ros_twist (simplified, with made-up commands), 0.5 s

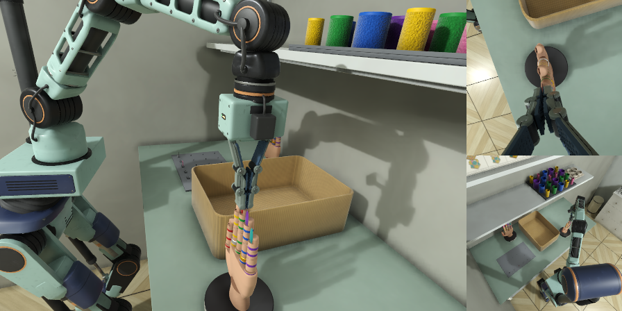R 484 -384 273, 0 0 -100, 98 18 0, 1. Base. Camera 377 -792 531, 18 90 -39, 98 -17 6

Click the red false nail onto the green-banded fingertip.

twist: {linear: {x: -0.001, y: 0.001, z: -0.012}, angular: {x: 0.00, y: 0.00, z: 0.00}}
gripper: {position: 0.000}
cmd_vel: {linear: {x: 0.000, y: 0.000}, angular: {z: 0.000}}
